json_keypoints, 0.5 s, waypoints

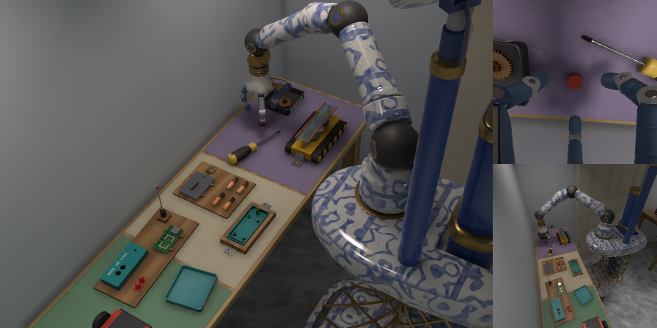R 569 -215 824, -1 1 -100, 40 91 0, 72, tips 0 -44 147, 38 22 147, -38 22 147. Base. Camera -288 1042 2102, 42 -57 -70, -84 -55 -6
{"arm": {"points": [569.7, -216.0, 943.9, 550.2, -257.4, 823.8, 587.3, -173.3, 824.0], "thumb": [0.0, -44.4, 146.7], "index": [37.7, 22.1, 146.7], "middle": [-37.8, 22.2, 147.0]}, "base": [0.0, 0.0, 0.000]}

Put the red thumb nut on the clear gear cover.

{"arm": {"points": [570.5, -215.5, 929.2, 555.7, -246.7, 809.1, 583.9, -183.3, 809.2], "thumb": [0.0, -32.2, 146.8], "index": [27.4, 15.9, 146.7], "middle": [-27.0, 15.5, 147.0]}}
